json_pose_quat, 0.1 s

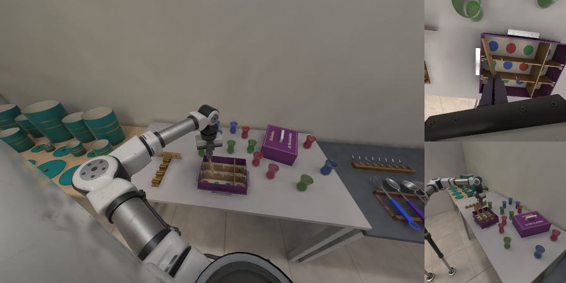R 643 280 135, 0 0 -100, 66 -75 0, 2. Base. Camera 244 41 630, 66 37 -65, 49 -87 0
{"arm": {"position": [0.643, 0.280, 0.135], "rotation": [0.000, 0.936, 0.351, -0.001], "gripper": 0.002}, "base": [0.000, 0.000, 0.000]}

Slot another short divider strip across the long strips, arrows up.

{"arm": {"position": [0.657, 0.245, 0.126], "rotation": [0.000, 0.963, 0.268, -0.001], "gripper": 0.000}}
